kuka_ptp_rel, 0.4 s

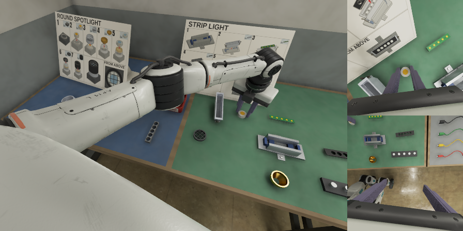R joints 112 81 -84 109 -76 115 -148, 351 -420 256, 0 0 -100, 0 -100 0, 128. L joints 78 -9 -78 33 66 -75 28, 645 -26 22, 23 -6 -97, -25 -97 0, 33. Torso joints 331. Base. Head 28 50. Camera 138 36 495, 57 30 -77, 47 -88 0

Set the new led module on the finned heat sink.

R: PTP_REL {A1 0.03, A2 0.02, A3 0.02, A4 0.06, A5 0.02, A6 0.02, A7 0.04}
L: PTP_REL {A1 1.24, A2 1.10, A3 0.71, A4 2.49, A5 0.06, A6 -2.05, A7 1.21}
L: GRIP(23.1)
